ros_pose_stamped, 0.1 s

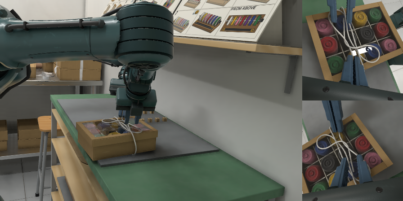R 454 -39 110, 17 57 -80, 96 -29 0, 19. L 461 58 101, -29 -51 -81, -87 49 1, 2. Base. Camera 106 -809 369, 46 86 -22, 89 -45 9
right_pose: {position: {x: 0.4536, y: -0.0390, z: 0.1103}, orientation: {x: -0.761, y: -0.567, z: -0.253, w: 0.187}}
right_gripper: {position: 0.0192}
left_pose: {position: {x: 0.4608, y: 0.0583, z: 0.1010}, orientation: {x: 0.482, y: -0.821, z: 0.153, w: 0.266}}
left_gripper: {position: 0.0022}
base: {forward: 0.0000, left: 0.0000, turn_left: 0.000}

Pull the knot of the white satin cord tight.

right_pose: {position: {x: 0.4522, y: -0.0391, z: 0.1153}, orientation: {x: -0.761, y: -0.567, z: -0.253, w: 0.187}}
right_gripper: {position: 0.0362}
left_pose: {position: {x: 0.4609, y: 0.0583, z: 0.1008}, orientation: {x: 0.482, y: -0.820, z: 0.154, w: 0.267}}
left_gripper: {position: 0.0042}
base: {forward: 0.0001, left: -0.0001, turn_left: 0.000}
